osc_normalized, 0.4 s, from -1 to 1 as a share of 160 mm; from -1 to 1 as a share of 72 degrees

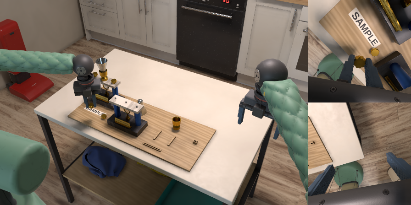R 719 -365 274, 0 0 -100, 0 -100 0, 110. L 620 337 100, 0 0 -100, 71 -71 0, 23. Camera -62 -562 1013, 60 48 -64, 60 -80 -3

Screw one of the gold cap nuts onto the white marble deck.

[0.000, 0.001, 0.000, 0.000, 0.000, 0.000, -1.00, 0.159, -0.245, 0.311, -0.001, -0.002, 0.452, 1.00]
